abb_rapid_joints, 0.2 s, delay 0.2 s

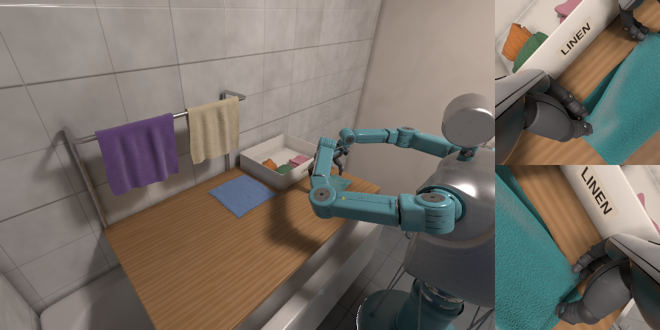R joints 97 21 -85 74 76 -78 32, 605 -91 29, -35 -14 -93, 86 34 -37, 48, tips 15 15 124, 21 79 125, 4 79 125. L joints 87 27 -62 93 64 -97 55, 564 103 80, -36 -7 -93, -93 8 36, 0, tips 15 -38 125, 23 -51 126, 4 -51 125. Torso joints 185. Base. Camera 24 975 762, 67 -53 -51, -63 -78 -1
T_ROB_R: MoveAbsJ [97.5,20.6,-85.4,73.8,75.6,-77.6,32.3], vmax, fine, tool0;
T_ROB_R: g_MoveTo 48.1;
T_ROB_R: Set_thumb [15.1,15.5,124.3];
T_ROB_R: Set_index [20.8,78.6,124.9];
T_ROB_R: Set_middle [4.1,78.6,125.1];
T_ROB_L: MoveAbsJ [86.7,26.6,-62.1,92.6,63.9,-96.5,54.9], vmax, fine, tool0;
T_ROB_L: g_MoveTo 0.0;
T_ROB_L: Set_thumb [15.4,-38.0,125.5];
T_ROB_L: Set_index [22.5,-51.3,125.9];
T_ROB_L: Set_middle [4.1,-50.6,125.3];
Set_torso [184.7];
Set_base [0.0,0.0,0.0];

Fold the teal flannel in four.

T_ROB_R: g_MoveTo 48.3;
T_ROB_R: Set_thumb [15.1,15.4,124.3];
T_ROB_R: Set_index [20.8,78.7,124.9];
T_ROB_R: Set_middle [4.1,78.3,125.3];
T_ROB_L: MoveAbsJ [87.2,22.4,-62.3,77.7,67.8,-98.4,50.1], vmax, fine, tool0;
T_ROB_L: g_MoveTo 0.4;
T_ROB_L: Set_thumb [16.2,-50.9,121.1];
T_ROB_L: Set_index [20.7,-42.1,122.5];
T_ROB_L: Set_middle [4.8,-47.6,124.1];
